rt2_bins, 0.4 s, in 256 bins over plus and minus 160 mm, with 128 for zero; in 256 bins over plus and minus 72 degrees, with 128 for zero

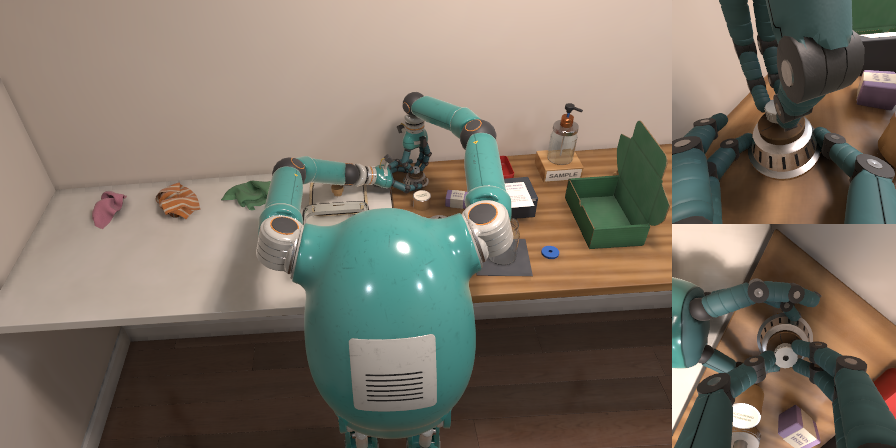R 647 -135 58, -1 -1 -100, 59 -80 1, 16, tips 0 -17 145, 12 16 146, -12 16 146. L 645 -130 19, 24 -92 -31, -97 -21 -14, 78, tips 0 41 146, 12 -69 147, -12 -40 147. Base. Camera -953 37 1216, 76 5 -65, 0 -100 -8

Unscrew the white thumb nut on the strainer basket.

0 127 127 128 129 128 213 253 128 128 128 128 128 128 128 128 128 128 128 128 128 128 128 127 128 128 128 128 128 128 128 128 128 128 128 128
